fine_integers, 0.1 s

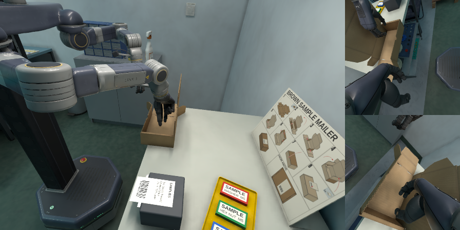R 556 -66 887, 10 -31 -94, 12 95 -30, 36, tips 15 21 124, 24 72 126, 6 73 125, -10 40 66, -21 39 59. L 381 186 908, -25 27 -93, -63 69 37, 37, tips 15 -21 125, 24 -73 126, 6 -73 126, -10 -40 66, -22 -39 60. Base. Camera 625 -649 1319, -3 83 -56, 99 8 6
55649,-6634,88731,1553,29784,-4726,3617,1505,2124,12416,2407,7209,12552,596,7273,12541,-975,4020,6646,-2095,3912,5926,38085,18649,90828,10692,-27596,-5287,3659,1473,-2109,12468,2409,-7273,12584,585,-7262,12558,-976,-4005,6638,-2166,-3918,5974,0,0,0

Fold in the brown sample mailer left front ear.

55641,-6625,88684,1549,29785,-4704,3647,1519,2154,12439,2401,7183,12547,593,7259,12538,-978,4025,6619,-2145,3947,5883,37354,19372,90786,11124,-27269,-5397,3661,1460,-2119,12384,2334,-7343,12609,588,-7331,12521,-976,-4005,6645,-2149,-3920,5984,2,0,4
